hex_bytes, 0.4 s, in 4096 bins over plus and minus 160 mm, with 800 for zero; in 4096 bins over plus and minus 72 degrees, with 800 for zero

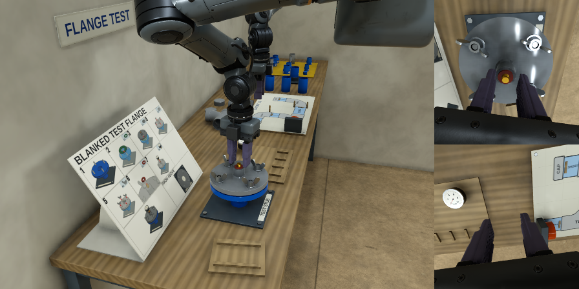R 147 444 1282, 0 100 0, 28 0 96, 41. L 49 484 852, -1 100 -2, 86 0 -51, 33. Base. Camera 636, -1 45 89, 100 3 0

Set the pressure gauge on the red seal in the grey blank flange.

8D53AEB057FC7FC9413F83F485F6F97FC80C4D2A68800800800
